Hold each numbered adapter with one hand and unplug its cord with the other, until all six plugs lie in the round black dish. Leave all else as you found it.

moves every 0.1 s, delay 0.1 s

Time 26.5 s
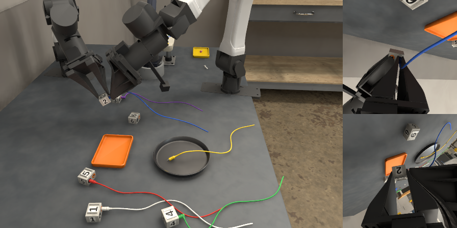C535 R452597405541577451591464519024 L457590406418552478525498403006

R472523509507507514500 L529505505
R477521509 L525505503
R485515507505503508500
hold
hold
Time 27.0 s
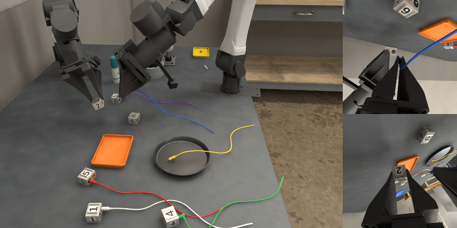C535 R446600406530582452595472513024 L463590407420555477527498404006

hold
hold
R499511501501501505500 L509499492501499498500
R503514499499502507500 L513495481501498497500
R503522497497503512500 L523495468503496495500
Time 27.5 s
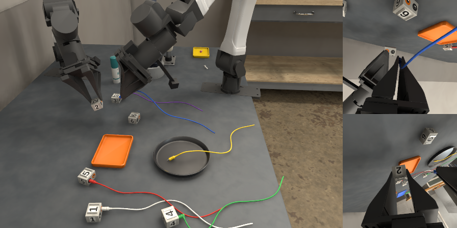C535 R446601406528583452596474512024 L464591406421556477527498404006

R503527495496505516500 L531495458504495493500
R501530491494506518500 L538499452505495491500
R499529489493508518500 L544509453507495489500
R497524487493508517500 L547517456508496487500
R497518486492508514500 L547522458509496487500
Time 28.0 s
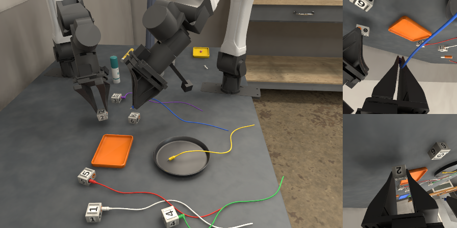C535 R448610406513585449599491511024 L477588388428562469538499407006

R498513486493507512500 L545525460508496488500
R499508487493506509500 L544527462508497489500
L542527465507497490500
R499503490496504504523 L540526467506497490500
R499503492 L535522471505497491500
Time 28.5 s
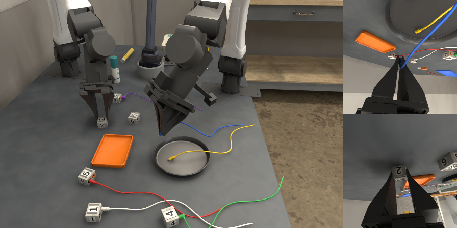C535 R448614404501583444600504507025 L494597371440573469547500412006

L530519474504497492500
L524515479503498494500
R502497494 L519513483502499495500
R501486499 L513509489502499496500
R501473506
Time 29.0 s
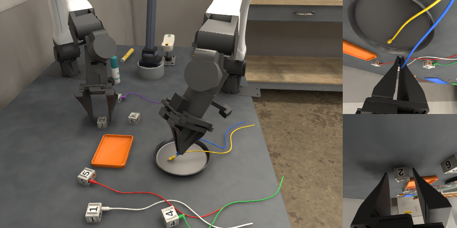C535 R447615404498583444600506506047 L503603362446578469551501414006

R501460516
R503451526498502499500
R503458540500503500500
R500474553503505502500
R497492561507507504500
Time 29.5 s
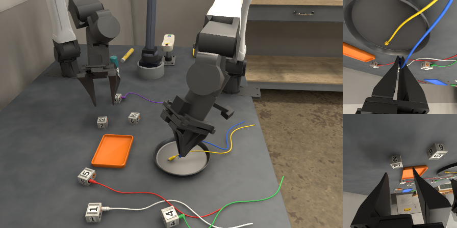C535 R449603410501582442600504506047 L504604362447579470550501414006

R494502561508508505500
R492506555507509505500
R491506546506509504500
R492503535
R493501525502507502500
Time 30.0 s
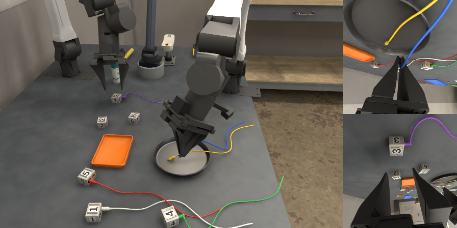C535 R451603429497586449600506504047 L504604362447579470550501414006

R493500516
hold
hold
hold
R495506497498505502500 L503510498
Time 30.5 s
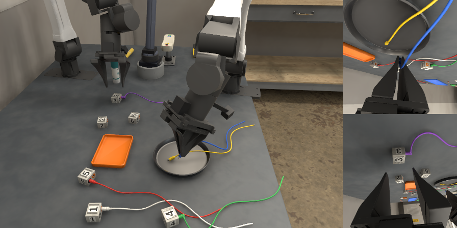C535 R451603434494587450600506499047 L504604362447579470550501414006

R496512492498508502500 L503518499
R495520488497511503500 L504525500500500499500
R494527487497512503500 L504530502
R493529489497511502500 L505531503
R493526492 L504525501
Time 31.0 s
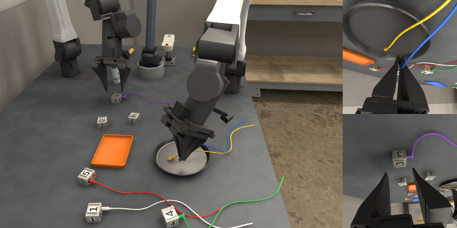C535 R450608432488586450599509492047 L504608363447580470550501414006

R496520493 L503517497
R499516493
R500512493 L502508496498500500500
hold
hold
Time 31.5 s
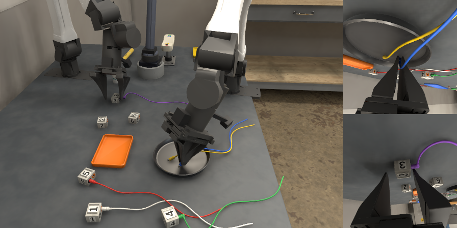C535 R449613431486585450599508488047 L504611363447579469550500414006

hold
R497505497499502502460 L503508500500500499517
R496505498499502502460
R496505498499502502460
hold
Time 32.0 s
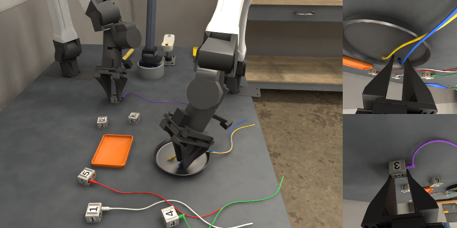C535 R450613430487585449599507487025 L504612362447579469550500414023

hold
hold
L504504500
L504485501500500500500
R496501499 L504464504500500501503
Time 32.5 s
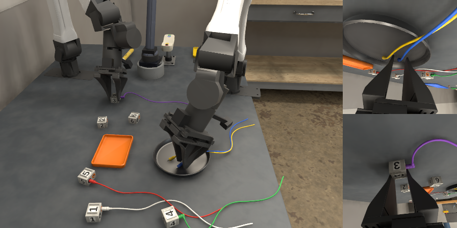C535 R450613430487585449599507487025 L504612362447579469550500414023

R496486498499501501500 L503451513504499503500
R499469497499501499500 L500442523508498506500
R505457493498501492500 L491444534513498509500
R513450487496501483500 L484458548520497510500
R515458485496502477500 L480473558527497510500
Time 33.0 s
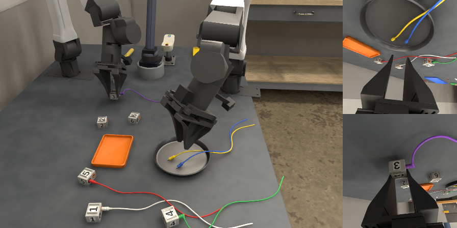C535 R450608429488585449599505486025 L504597366444578471551505414026

R513473488498501476500 L478480562530497510500
R515485489499501476500 L477482564531497511500
R518490488499501476500 L477481562531496511500
R518492490499501477500 L477478559530496512500
R518491489498501479500 L476478558529496512500
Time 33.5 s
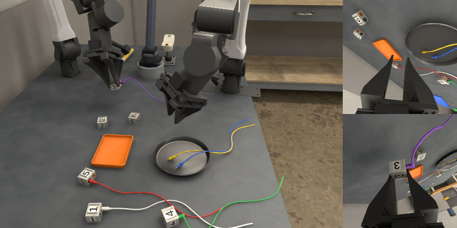C535 R453599424507584446596480481024 L497593385437577494552537423026

R517489490497501481500 L475478557529496512500
R515490492497500484500 L474479557529496512500
R512491494497500488500 L473480555528496512500
L472479551527496513500
L473479549527496513500
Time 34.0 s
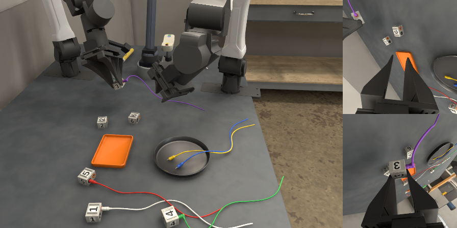C535 R457598422519581445592465481025 L489588402428568514548563440026

L472478547526495514500
L471479546526495514500
L470481546526496514500
L468485540524496513500
L467490532521496512500
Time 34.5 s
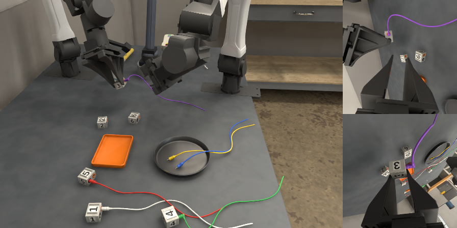C535 R458597421521581445591463481025 L479585421420551531542585467026

L469497522518497509500
L471501513514497507500
L476501506510498506500
L481503503508498505500
L488504502
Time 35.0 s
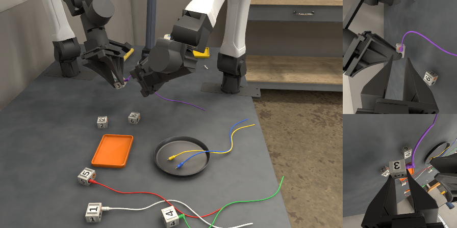C535 R458597421521581445591463481025 L471586427416542535537591481026

hold
hold
hold
L497502505500500501500
L496504507497499501500
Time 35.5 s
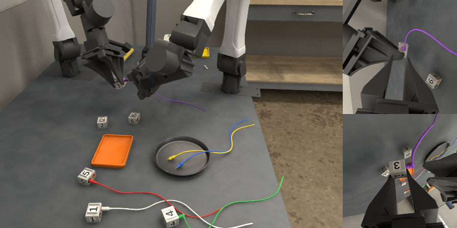C535 R458597421521581445591463481025 L469586426415539534535592484026

L494507510496499502500
L491508510495498502500
L488508507
L486508504497498502500
L487507501
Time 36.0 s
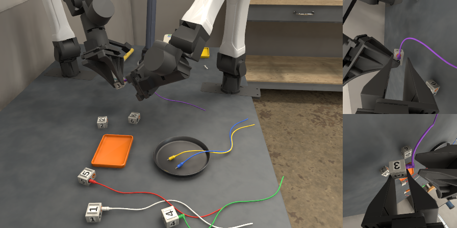C535 R458597421521581445591463481025 L467590431415539535535592482026

L489506500
hold
L495507500500498499500
hold
hold
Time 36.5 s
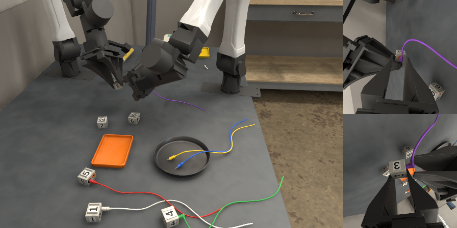C535 R457598421521581445591464481025 L465590431414538533534592482025

L496505499499499499475
hold
L497505500
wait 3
R504496499 L498503500
R498502502501500500500 L502499500501500500500
R491508505503500504500 L507494500502501501500
R484515510505500508500 L511492500503501502500
R478520514507500512500 L515490501
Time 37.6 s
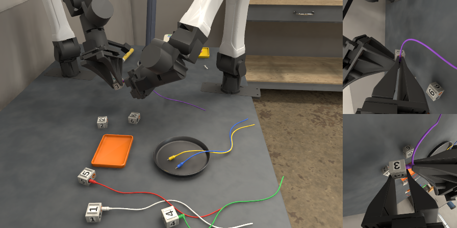C535 R457598421520581445591464481025 L465590430414538532534592482005

R472524517509500515500 L518488501
R466527521511500518500 L520488502503502501500
R464529523512500520500 L517490503
R471524519510500517500
R480516512
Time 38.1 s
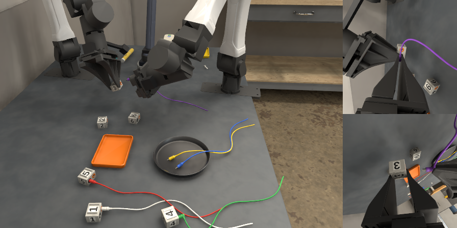C535 R453601424514585448594472480025 L469588429413537533534593484005

L504494504
hold
L502493501500501502500
L502493501
L502493499
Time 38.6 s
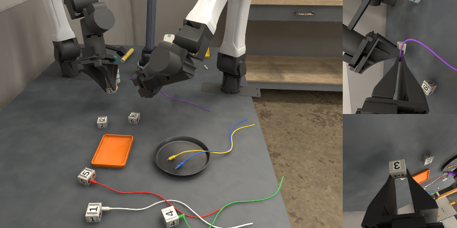C535 R449603426508587452596480478025 L471588430414538534534593485005

R496505503501499506500 L504495491501500500500
R499505504500498509500 L508498480501498497500
R501508506499497514500 L514500463500495492500
R503509507499496517500 L520504450500493488500
R504509505498496518500 L528509444500492485500
R501510503497497518500 L534514442501492482500
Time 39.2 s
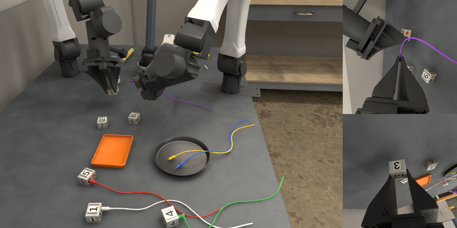C535 R450606428502588453598489483025 L473587421414540530538592486005

R498515502497498517500 L539519445502492481500
R496520502496499515500 L541523446503493480500
R496521500 L542526447503493481500
R496518499 L540529447503493481500
R497514497497501503500 L537530450502494482500
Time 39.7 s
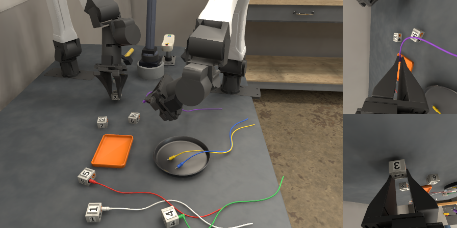C535 R451612431489587451599506488025 L484591397418555519554584492005

R497510497497501502523 L534530454502494483500
L530529460501495485500
L526526466502496486500
L521522473502497489500
R499501499 L517518478501497491500
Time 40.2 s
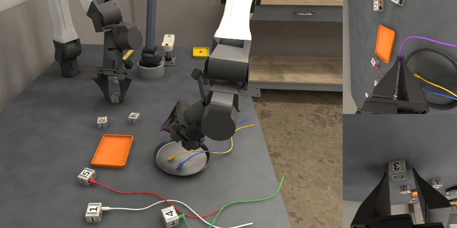C535 R451614430487586450599508488048 L495599379427567512567574498005

R499487499499501500500 L512513487501498493500
R499470496 L509510493
R497459485499502501500
R498453468498503501500
R499461450497505501500
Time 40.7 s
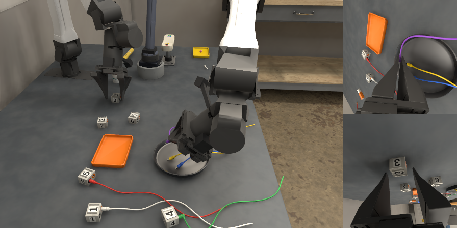C535 R451611430486586450599509487048 L498603374431572510572569500005

R497475437497507501500
R495492432498507503500
R493505431499507504500
R492508433500506505500
R494506432499506504500
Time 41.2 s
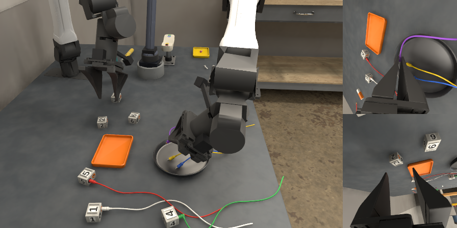C535 R451600408482583448597506476048 L498603374431572511572569500005

R496503429498507503500
R497503427498507503500
R496504427498507503500
R494508430499507504500
R493512439501505504500
